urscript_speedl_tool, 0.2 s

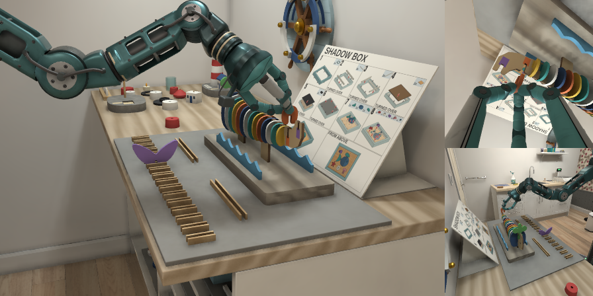R 124 219 918, 67 71 23, -32 0 95, 1, tips 0 -13 151, 6 3 148, -6 3 149. Base. Camera 406, 0 32 95, 100 0 0

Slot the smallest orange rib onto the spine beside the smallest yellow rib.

speedl(in_tool([0.013, 0.003, 0.012, 0.00, 0.00, 0.00]), a=5)
rq_move(230)
set_thumb([0.000, 0.000, 0.000])
set_index([0.000, 0.000, 0.000])
set_middle([0.000, 0.000, 0.000])
set_base([0.000, 0.000, 0.00])
